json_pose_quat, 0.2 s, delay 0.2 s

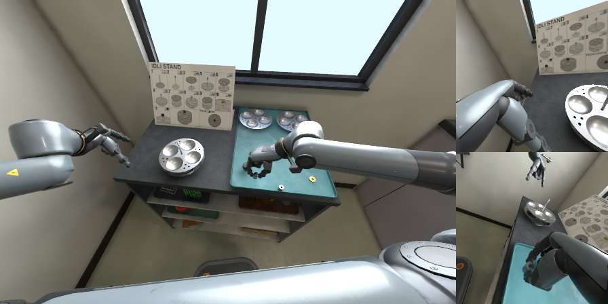R 415 -138 68, -13 6 -99, 53 85 -2, 4, tips 16 32 123, 25 60 124, 6 44 67, -13 41 60. L 493 313 148, 10 -29 -95, -92 -40 2, 71, tips 17 13 122, 29 -105 124, 6 -43 75, -13 -40 67. Base. Head -5 50. Camera 126 -7 546, 64 -6 -77, -9 -100 0
{"right": {"position": [0.415, -0.138, 0.068], "rotation": [0.068, -0.273, -0.960, -0.010], "gripper": 0.004, "thumb": [0.016, 0.032, 0.123], "index": [0.025, 0.060, 0.124], "middle": [0.006, 0.044, 0.067], "ring": [-0.013, 0.041, 0.060]}, "left": {"position": [0.493, 0.313, 0.148], "rotation": [0.093, 0.827, -0.541, 0.122], "gripper": 0.071, "thumb": [0.017, 0.013, 0.122], "index": [0.029, -0.105, 0.124], "middle": [0.006, -0.043, 0.075], "ring": [-0.013, -0.040, 0.067]}, "base": [0.000, 0.000, 0.000], "head": [-0.091, 0.872]}

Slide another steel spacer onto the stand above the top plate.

{"right": {"position": [0.450, -0.070, 0.125], "rotation": [0.067, -0.317, -0.946, -0.008], "gripper": 0.000, "thumb": [0.018, 0.036, 0.122], "index": [0.025, 0.057, 0.123], "middle": [0.006, 0.044, 0.068], "ring": [-0.013, 0.041, 0.059]}, "left": {"position": [0.494, 0.313, 0.148], "gripper": 0.070}}
